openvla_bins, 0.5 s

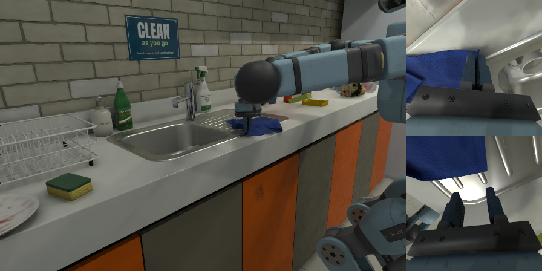R 333 -173 1312, 4 96 28, -35 -25 90, 39. L 176 -31 1046, 4 96 28, -100 3 1, 4. Camera 1228, -4 -96 -28

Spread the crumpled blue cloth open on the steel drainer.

128 128 128 128 128 128 106 128 128 128 128 127 128 0
